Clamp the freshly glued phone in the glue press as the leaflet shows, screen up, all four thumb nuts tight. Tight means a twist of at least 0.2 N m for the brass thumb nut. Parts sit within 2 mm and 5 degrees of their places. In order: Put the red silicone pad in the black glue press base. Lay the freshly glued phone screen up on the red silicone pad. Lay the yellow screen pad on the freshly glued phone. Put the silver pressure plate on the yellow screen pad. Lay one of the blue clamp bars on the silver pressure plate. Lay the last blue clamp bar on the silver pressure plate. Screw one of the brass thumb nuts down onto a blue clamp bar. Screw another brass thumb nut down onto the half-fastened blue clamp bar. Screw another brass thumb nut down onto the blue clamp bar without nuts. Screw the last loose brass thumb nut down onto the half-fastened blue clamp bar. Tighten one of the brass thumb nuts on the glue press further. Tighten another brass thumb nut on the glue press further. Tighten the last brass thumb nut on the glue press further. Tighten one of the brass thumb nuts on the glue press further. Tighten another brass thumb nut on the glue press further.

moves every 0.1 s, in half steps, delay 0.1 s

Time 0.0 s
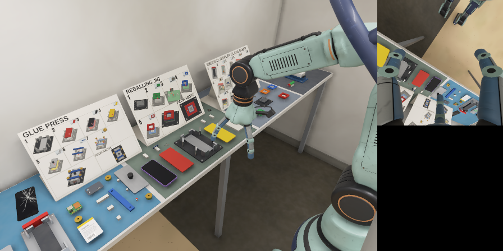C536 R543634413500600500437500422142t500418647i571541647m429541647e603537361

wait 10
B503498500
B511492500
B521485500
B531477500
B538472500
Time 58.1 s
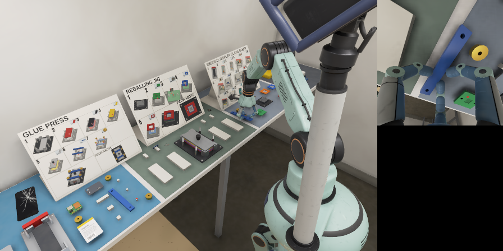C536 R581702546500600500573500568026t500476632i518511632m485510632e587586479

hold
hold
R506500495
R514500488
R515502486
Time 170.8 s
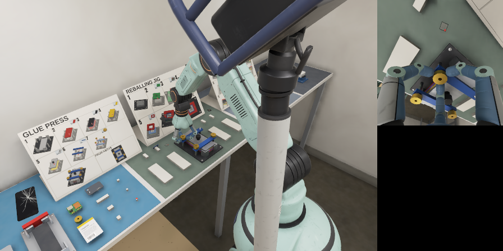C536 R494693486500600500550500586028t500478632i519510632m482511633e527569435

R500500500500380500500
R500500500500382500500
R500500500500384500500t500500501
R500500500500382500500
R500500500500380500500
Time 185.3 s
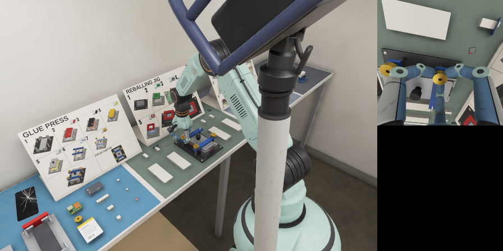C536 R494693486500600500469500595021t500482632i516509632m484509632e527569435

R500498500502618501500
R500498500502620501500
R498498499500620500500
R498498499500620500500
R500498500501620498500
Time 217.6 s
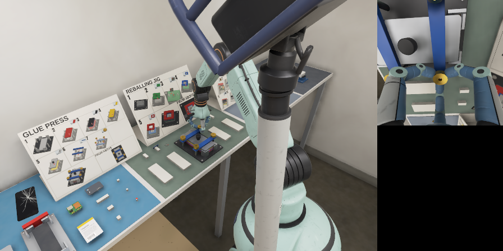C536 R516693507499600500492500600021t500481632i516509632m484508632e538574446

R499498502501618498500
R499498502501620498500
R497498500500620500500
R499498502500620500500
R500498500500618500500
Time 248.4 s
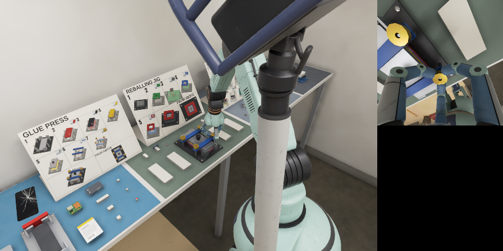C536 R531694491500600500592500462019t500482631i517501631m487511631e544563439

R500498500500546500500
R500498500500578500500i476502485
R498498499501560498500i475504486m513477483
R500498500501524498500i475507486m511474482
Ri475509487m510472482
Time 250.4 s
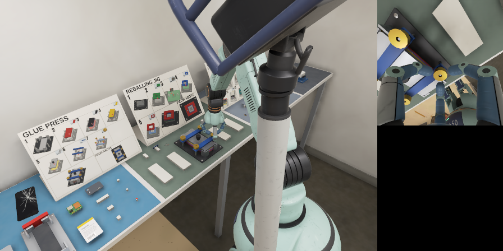C536 R531691491500600500592500461035t500475632i522512633m478513633e545562437

R491482509500386500500
R485490514500384500500
R482496519500384500500
R480498522500384500500
R480500522499384502500
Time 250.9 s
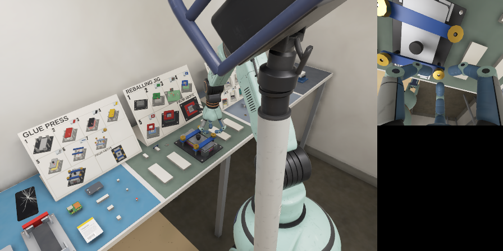C536 R528687494500600500578500563035t500475632i522513633m478513633e544561436

R478500524499384502500
R480500525500386500500
R480500522500386500500
R478500521500384500500
R480502522500386500500
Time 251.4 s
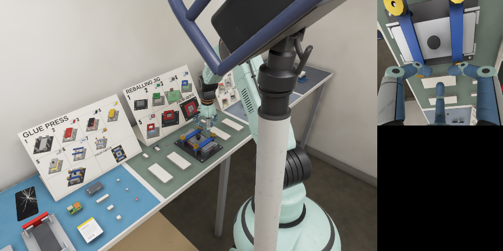C536 R522686500500600500480500598035t500475632i522513633m478513633e542565440

R478500524500384500500
R480502522500384500500
R482506519500384500500
R487510515499384502500
R491516509499384502500
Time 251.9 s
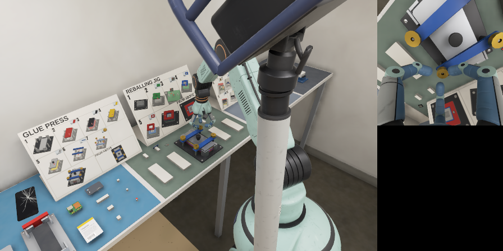C536 R517687506500600500404500527035t500475632i522513633m478513633e539570443

R495520504502388501500
R497524500502396501500
R500520500500416500500
R502514501500440500500
R500508500500468500500
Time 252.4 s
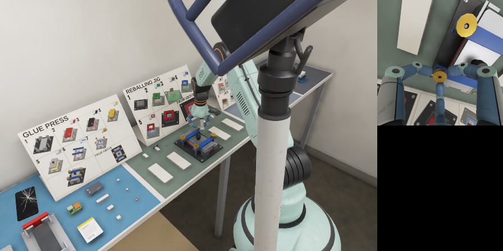C536 R515692507500600500424500435034t500475632i522513633m478513633e538573446

hold
hold
R500500500500500500500
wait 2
Rt500504500i496498500m504497500
hold
Rt500504500i496498500m504497500
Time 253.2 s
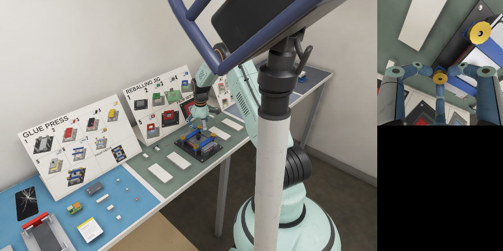C536 R515693507500600500434500425033t500476632i521512633m479512633e538574446

Rt500503500i496497500m505498500
Rt500503500i496497500m505498500
Rt500503500i500500499m505498500
R500500500t500502499i495497497m504497497
Rt500508494i486492490m512493490
R501500498500524500500t500510492i483490487m515491487
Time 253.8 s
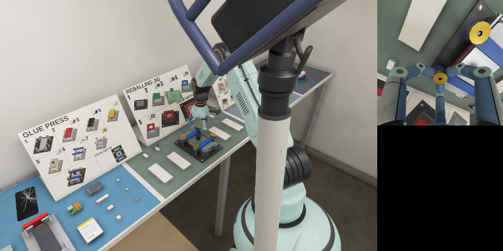C536 R515693507500600500434500425023t500481633i518510633m484509633e538574446

R500498500500568500500t500510493i484491488
R500498500500598500500i485492489m514491489
R500498500501608498500t500511493i484491488m516490488
R501496498501584498500t500512492i482489486m517489486
R501496498500540500500t500514491i480488484m519488484
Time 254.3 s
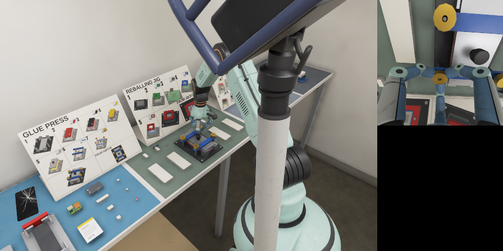C536 R515694507500600500402500479020t500482631i516509632m486509631e537574446

hold
R501496498500502500500t500514490
hold
hold
R501496498502548501500
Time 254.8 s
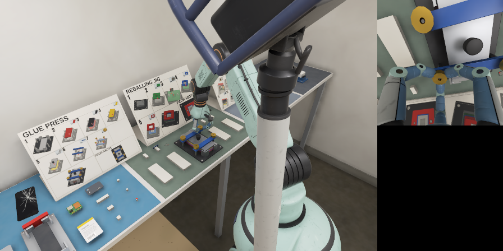C536 R515694507500600500400500498019t500482631i515509631m486509631e537574446

R501496498502598501500
R501496498500616500500
R501496498500610500500
R501496498500568500500m518487484
R501496498500526500500
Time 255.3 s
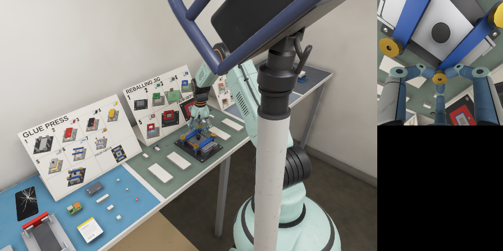C536 R515694507500600500427500568019t500482631i515509631m486509631e538574446

hold
hold
R501496498500548500500
R501496498500598500500
R500496497500614500500
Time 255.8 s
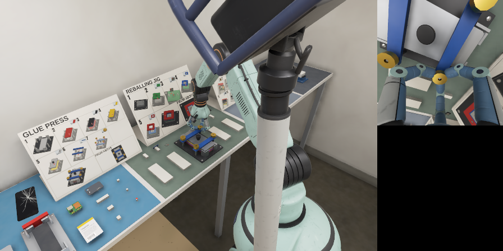C536 R515694507500600500447500585019t500482631i515509631m486509631e538574446

R500496497500608500500
R500496497500570500500
hold
R498496499503504500500
Ri481488485m518486484
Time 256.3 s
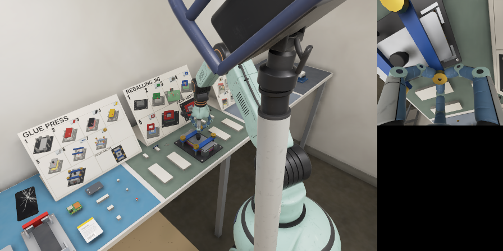C536 R516694507500600499518501598019t500482631i515509631m486509631e538574446

R498496499500500500500
hold
hold
R500496497500548500500
R500496497500598500500
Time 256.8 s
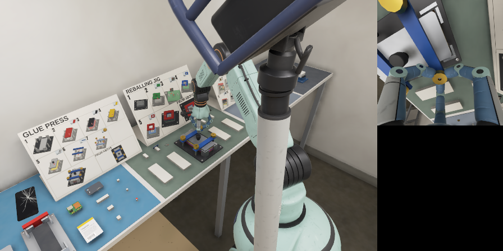C536 R516694507500600500519500598019t500482631i515509631m486509631e538574446

R498496499500616500500
R498496499501610498500
R498496499501570498500m517485484
hold
hold
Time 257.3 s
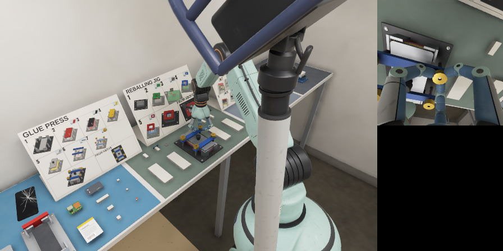C536 R516694507500600500587500549019t500482631i516508631m487509631e538574446

hold
R497496500500550500500
R497496500500600500500i480490485m515484484
R497496500502616501500
R497496500501610498500
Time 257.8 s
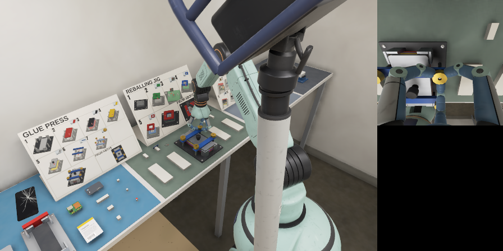C536 R516694507500600499599500514019t500482631i516507631m487509631e538574446

R499496502501568498500i479492485m515483484
R498496503500526500500
hold
Rt500515490i478494485m514481484
R499496502500506500500
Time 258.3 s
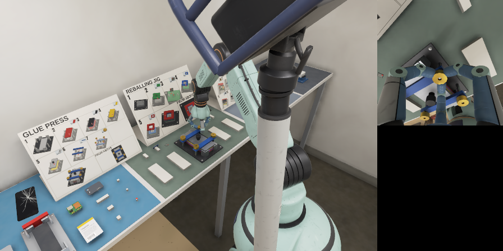C536 R516694507500600500592500462019t500481631i517506631m488510631e538574446

R499496502500538500500
R499496502500574500500
R499496502501590498500t500515489m513480483
R499496502501588498500
R500496503500556500500
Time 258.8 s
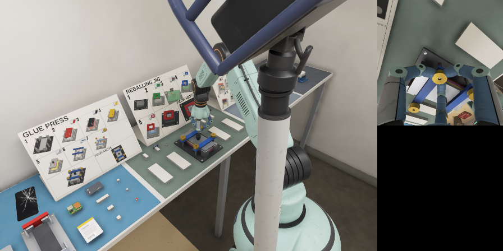C536 R515694507500600500567500426019t500481631i516507631m488510631e538574446

R500496503
Ri479494486m513479484
hold
Rt500512492i483496490m512485487
Rt500504498i494498498m504494497
Rt500499500i501500500m499500500
Rt500497500i502501500m497500500
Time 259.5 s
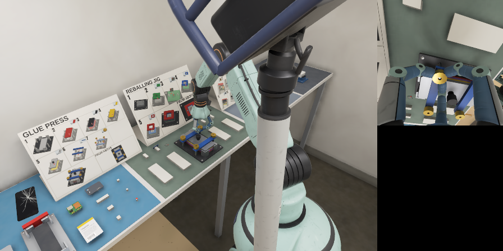C536 R515694507500600500548500412021t500480632i517507632m488512632e538574446

Rt500497499i502502499m497500499
hold
Rm499499499
Rt500501500
R500500500500492500500
R500500500500452500500
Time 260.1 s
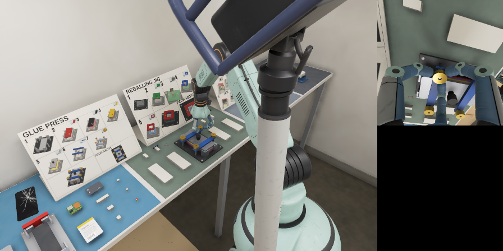C536 R515693507500600500547500412027t500477631i519508631m484513632e538574446

R500500500500410500500m500499499
R500500500500390500500
R500500500500386500500m498500500
R500500500499384502500i501501500
R500500500499384502500
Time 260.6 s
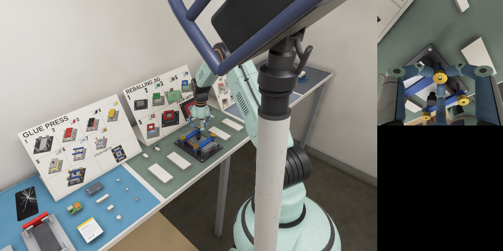C536 R515693507500600500595500470026t500478631i519509631m483512631e538574446

R500500500500384500500t500499501
R500500500500384500500i500501501m499500501
R500500500500384500500i500502501m498500501
R500500500500384500500
R500500500499386502500m499499501
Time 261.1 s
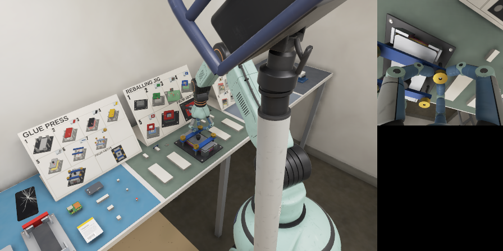C536 R515693507500600500570500571029t500477632i520510632m482512632e538574446

R500500500499394502500t500505500i496498500m503497500
R500500500500434500500m504497500
R500500500500476500500i496498500m504497500
Rt500499500i499500500m501500500
Rt500504497i492495494m509495494
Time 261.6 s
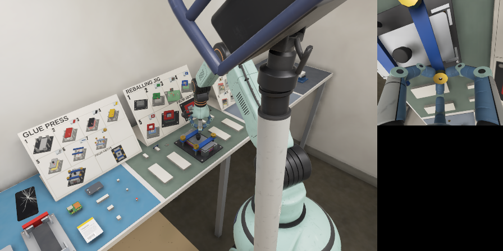C536 R515693507500600500504500600024t500481632i517510633m483510633e538574446

Rt500511492i484490487m516491487
R500500500500508500500t500516490i479487482m522488482
R500498500500546500500t500514491i480488484m520489484
R498498499501586498500
R497498500501606498500
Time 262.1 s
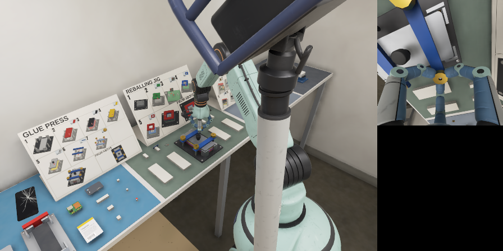C536 R516694507500600500519500598019t500483631i517508631m486509631e538574446

R497498500500604500500i477493484m516488486
R499498502500564500500m514485486
Ri477499486m514482486
Ri477501486m513480485
hold
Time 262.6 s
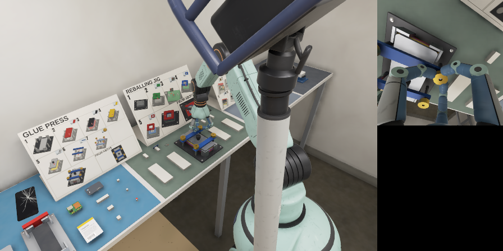C536 R515694507500600500576500565018t500483630i517500630m489514630e537574446

Rt500510494i482499489m512486489
Rt500503498i494500497m504494497
Rt500499500i501500500m499500500
Rt500497500i502502500m497501500
Rt500495500i503503500m496502500
Rt500493501i504509501m492501501
Ri504510501m492498501
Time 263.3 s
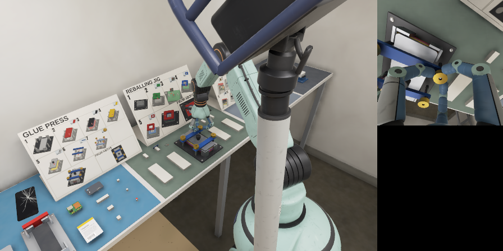C536 R515693507500600500576500565025t500480631i520501631m487516631e538574446

Rt500498501i501509501m494497501
hold
Ri499502501
R500498500500498500500m499499501
R500486500500478500500
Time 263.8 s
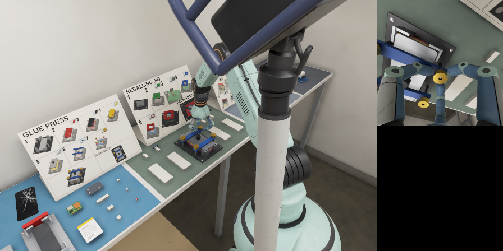C536 R515693507500600500576500565034t500475632i522512632m479513632e538574446

R497472498500454500500
R483468486500430500500
R467472470500412500500
R450484453500406500500
R436496441500402500500
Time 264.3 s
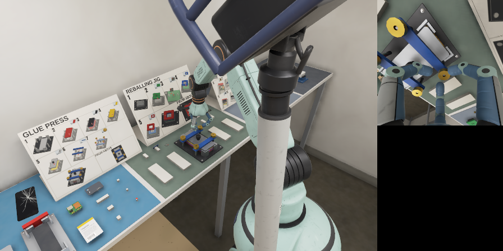C536 R512687503500600500535500594034t500475632i522512633m478513633e537569442

R430500436498400499500
R433502439498402499500
R450514453499406502500
R469528471499414502500
R486532488497432500500
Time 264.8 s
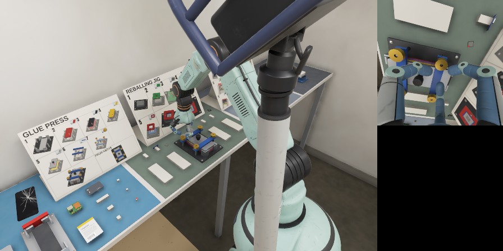C536 R496688488500600501447500585034t500475632i522512633m478512633e529566434

R497526498498452499500
R500516500500474500500
hold
hold
hold
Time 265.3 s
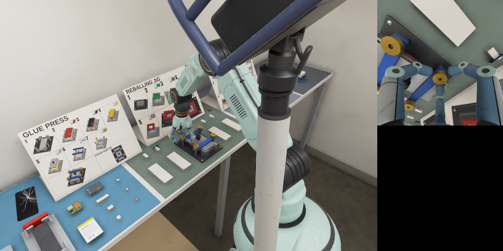C536 R494693486500600500419500558034t500475632i522512633m478512633e527569435

hold
Rt500505500i495498500m505497500
hold
Ri495498500m505497500
R500500500500508500500t500503501i495497500m505497500
R500500500500546500500t500498500m500500499
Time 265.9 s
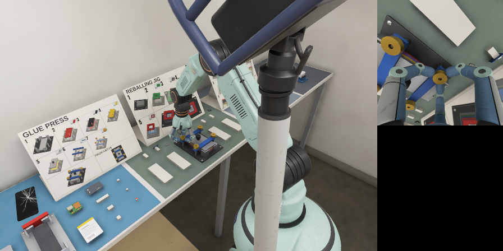C536 R494693486500600500419500559024t500480632i517510633m483510633e527569435

R500500500500586500500t500499500i499499499m502499499
R500500500500604500500t500506495i491496493m510494493
R500500500500600500500t500513492i483491486m518489487
R503500500500564500500t500516489i478489481m522486481
Rt500513492i480492485m518486484
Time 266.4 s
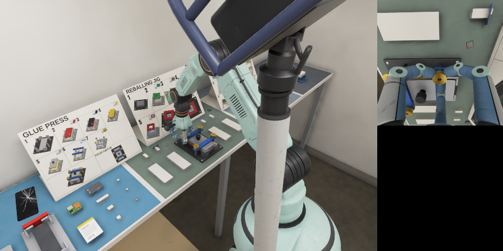C536 R494693486500600500483500599020t500482631i517506631m487511632e527569436

R501498498500504500500t500510495i482495489m512487489
Rt500511493i480494486m513486487
Rt500513492i478492485m515484485
R501498498502506501500t500514491i477492484m516484484
R501498498502544501500
